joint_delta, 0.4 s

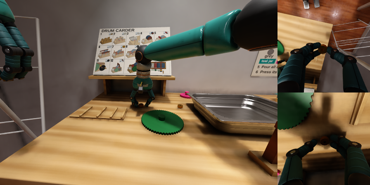R joints 87 29 -75 49 78 -73 -34, 653 -130 879, 22 -2 -98, 30 95 5, 34, tips 0 -26 145, 12 25 147, -12 25 147. L joints 101 68 -77 102 -75 90 137, 459 208 1062, 2 -1 -100, 15 99 -1, 13, tips 0 15 145, 12 -15 146, -12 -15 146. Torso joints 482. Base. Head -12 17. Camera 200 -19 1083, 93 -20 -30, -21 -98 0

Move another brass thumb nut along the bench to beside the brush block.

R500500500500500500500489t500505500i500495500m500494500 L500500500500500500500487t500482492i500516493m500516494 B500500500
